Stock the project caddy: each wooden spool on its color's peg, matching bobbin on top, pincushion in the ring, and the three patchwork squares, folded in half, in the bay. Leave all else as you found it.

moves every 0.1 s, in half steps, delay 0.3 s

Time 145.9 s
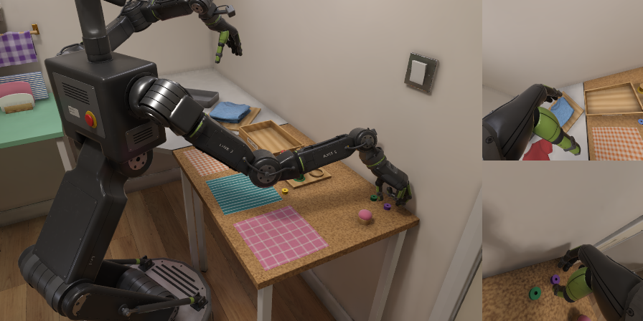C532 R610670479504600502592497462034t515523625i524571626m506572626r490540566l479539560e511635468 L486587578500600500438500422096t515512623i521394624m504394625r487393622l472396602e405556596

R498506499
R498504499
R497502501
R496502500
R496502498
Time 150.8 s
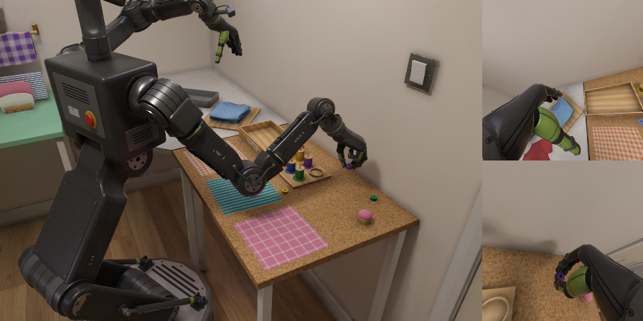C532 R580652507503600500600497495013t515532625i524559625m507561626r489543558l478541553e500646473 L486587578500600500438500422096t515512623i521394624m504394625r487393622l472396602e405556596

R440502570502474501500
R441500568502474501500
R447500560500480500500
R453504551500484500500
R465506539500490500500
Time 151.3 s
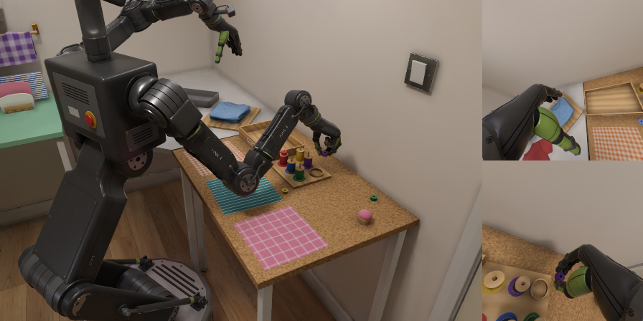C532 R564652526503600501598497519013t515532625i524559625m507561626r489543558l478541553e495649478 L486587578500600500438500422096t515512623i521394624m504394625r487393622l472396602e405556595

R475506526500494500500
R485502513
hold
R498498499502500501500
hold
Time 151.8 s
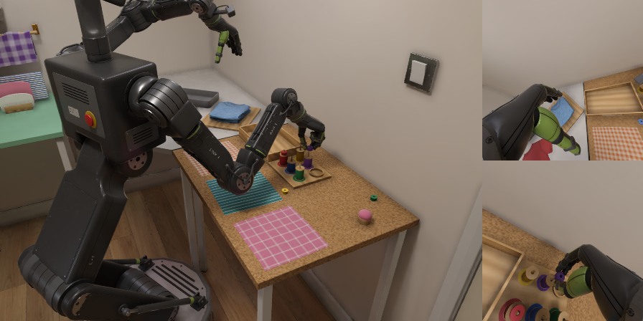C532 R556654536503600500596497527013t515532625i524559625m507561626r489543558l478541553e491651481 L486587578500600500438500422096t515512623i521394624m504394625r487393622l472396602e405556595

hold
hold
R497498501498500499500
R497502501496500500500
R497504501
R498500499498500499500
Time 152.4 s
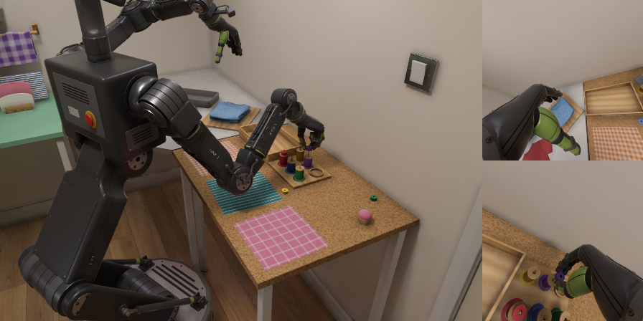C532 R556654536503600501596497527013t515532625i524559625m507561626r489543558l478541553e491651481 L486587578500600500438500422096t515512623i521394624m504394625r487393622l472396602e405556595

R498500499
R498502499
R498504499
R496506498
R496506498
